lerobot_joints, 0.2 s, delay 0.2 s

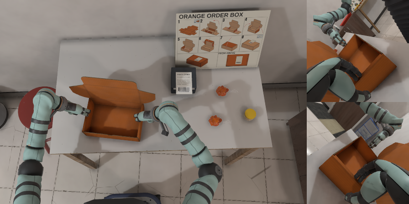R joints 44 38 -25 95 101 -91 -15, 512 -135 90, 9 2 -100, 19 98 4, 36, tips 13 15 104, 17 63 105, 4 63 104. L joints 52 24 -9 70 109 -120 -32, 556 155 90, 7 -4 -100, 11 99 -3, 35, tips 13 -15 104, 17 -63 105, 4 -62 104. Torso joints 228. Base. Camera 150 -192 1326, 34 1 -94, -3 -100 -3
{"right_j1.pos": 44.4, "right_j2.pos": 38.5, "right_j3.pos": -25.3, "right_j4.pos": 94.6, "right_j5.pos": 101.0, "right_j6.pos": -90.7, "right_j7.pos": -15.3, "right_grip.pos": 45, "right_thumb_x.pos": 12.6, "right_thumb_y.pos": 14.6, "right_thumb_z.pos": 104.5, "right_index_x.pos": 17.2, "right_index_y.pos": 63.5, "right_index_z.pos": 104.9, "right_middle_x.pos": 3.7, "right_middle_y.pos": 63.0, "right_middle_z.pos": 103.9, "left_j1.pos": 52.1, "left_j2.pos": 24.2, "left_j3.pos": -8.6, "left_j4.pos": 70.5, "left_j5.pos": 108.9, "left_j6.pos": -119.8, "left_j7.pos": -32.4, "left_grip.pos": 43, "left_thumb_x.pos": 12.6, "left_thumb_y.pos": -15.0, "left_thumb_z.pos": 104.1, "left_index_x.pos": 17.3, "left_index_y.pos": -62.8, "left_index_z.pos": 105.3, "left_middle_x.pos": 3.9, "left_middle_y.pos": -62.1, "left_middle_z.pos": 104.2, "t1.pos": 227.7, "forward.pos": 0.0, "left.pos": 0.0, "turn_left.pos": 0.0}

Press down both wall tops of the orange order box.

{"right_j1.pos": 46.0, "right_j2.pos": 39.7, "right_j3.pos": -26.6, "right_j4.pos": 95.1, "right_j5.pos": 101.8, "right_j6.pos": -92.6, "right_j7.pos": -12.5, "right_grip.pos": 47, "right_thumb_x.pos": 13.0, "right_thumb_y.pos": 15.0, "right_thumb_z.pos": 103.9, "right_index_x.pos": 19.9, "right_index_y.pos": 63.6, "right_index_z.pos": 106.7, "right_middle_x.pos": 3.7, "right_middle_y.pos": 66.0, "right_middle_z.pos": 107.9, "left_j1.pos": 52.9, "left_j2.pos": 25.3, "left_j3.pos": -9.9, "left_j4.pos": 71.2, "left_j5.pos": 109.6, "left_j6.pos": -121.2, "left_j7.pos": -29.9, "left_grip.pos": 49, "left_thumb_x.pos": 12.8, "left_thumb_y.pos": -15.0, "left_thumb_z.pos": 104.2, "left_index_x.pos": 20.3, "left_index_y.pos": -65.0, "left_index_z.pos": 106.5, "left_middle_x.pos": 3.8, "left_middle_y.pos": -68.4, "left_middle_z.pos": 108.4, "t1.pos": 225.5, "forward.pos": -0.1, "left.pos": 0.0, "turn_left.pos": 0.0}
